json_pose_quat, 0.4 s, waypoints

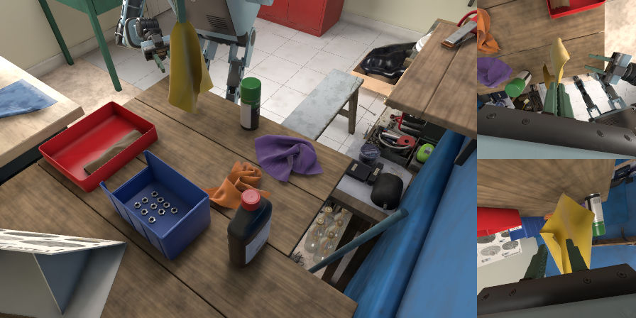R 454 62 129, 61 75 -26, -78 63 0, 34. L 512 181 349, 0 0 -100, -63 -77 0, 2. Base. Camera 1253 670 750, -60 -26 -75, -39 92 -1
{"right": {"position": [0.454, 0.062, 0.129], "rotation": [0.549, -0.341, 0.716, 0.265], "gripper": 0.034}, "left": {"position": [0.512, 0.181, 0.349], "rotation": [0.002, 0.942, -0.336, 0.000], "gripper": 0.002}, "base": [0.000, 0.000, 0.000]}

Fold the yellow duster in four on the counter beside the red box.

{"right": {"position": [0.480, 0.093, 0.135], "rotation": [0.538, -0.348, 0.721, 0.264], "gripper": 0.028}, "left": {"gripper": 0.001}}
